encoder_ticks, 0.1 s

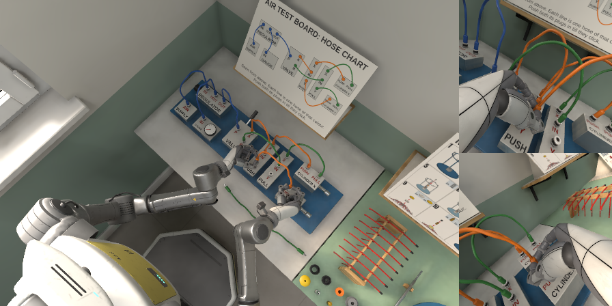R joints 3 19 -36 107 -37 -59 137, 609 -171 849, 74 46 -50, 50 -87 -5, 0, tips 18 43 122, 18 67 124, 7 48 68, -11 47 60. L joints 10 8 -40 93 -28 -40 117, 629 -11 815, 45 -73 -52, -84 -54 3, 0, tips 18 -42 122, 19 -65 124, 7 -48 68, -12 -47 60. Torso joints 756. Base. Camera 329 -218 2036, 20 24 -95, 61 -79 -7
2081,2267,1636,3264,1623,1382,3605,0,18,43,122,18,67,124,7,48,68,-11,47,60,2159,2140,1589,3106,1732,1595,3374,0,18,-42,122,19,-65,124,7,-48,68,-12,-47,60,756,0,0,2048

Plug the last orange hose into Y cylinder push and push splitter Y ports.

2081,2267,1636,3264,1623,1382,3604,0,19,49,120,19,62,122,7,48,68,-11,47,60,2158,2142,1590,3106,1733,1596,3373,0,19,-48,120,20,-59,121,7,-49,68,-12,-47,60,756,0,0,2048
